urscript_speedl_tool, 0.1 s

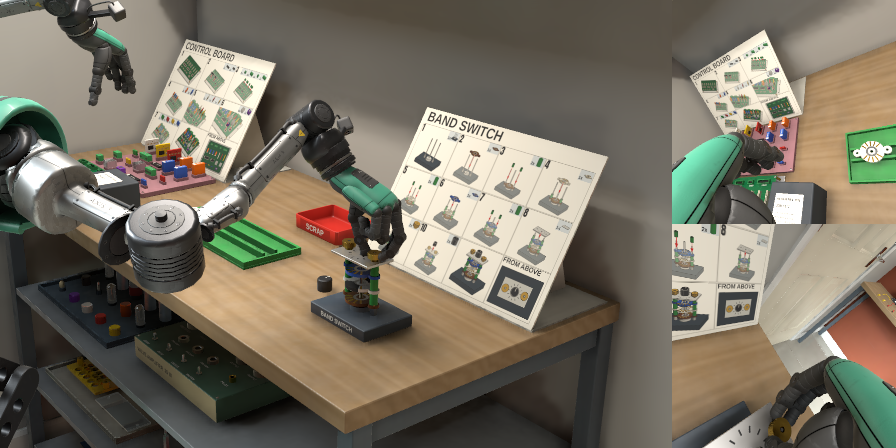R 65 552 1394, 0 100 0, 93 0 -38, 15, tips 16 32 124, 23 61 124, 6 63 125, -10 40 65, -21 39 58. L -421 398 1799, 0 100 0, -39 0 -92, 96, tips 15 12 123, 21 -106 124, 4 -106 125, -13 -107 122, -28 -104 102. Base. Camera 1525, 0 34 94, 100 -1 0

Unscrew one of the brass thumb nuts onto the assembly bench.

speedl(in_tool([-0.002, -0.006, -0.001, 0.00, -0.01, -2.09]), a=5) # right
rq_move(255) # right
set_thumb([0.000, 0.000, 0.000]) # right
set_index([0.000, 0.000, 0.000]) # right
set_middle([0.000, 0.000, 0.000]) # right
set_ring([0.001, 0.000, -0.015]) # right
set_little([0.003, -0.003, -0.018]) # right
speedl(in_tool([0.000, 0.000, 0.000, 0.00, 0.00, 0.00]), a=5) # left
rq_move(0) # left
set_thumb([0.000, 0.000, 0.000]) # left
set_index([0.000, 0.000, 0.000]) # left
set_middle([0.000, 0.000, 0.000]) # left
set_ring([0.000, 0.000, 0.000]) # left
set_little([0.000, 0.000, 0.000]) # left
set_base([0.000, 0.000, 0.00])
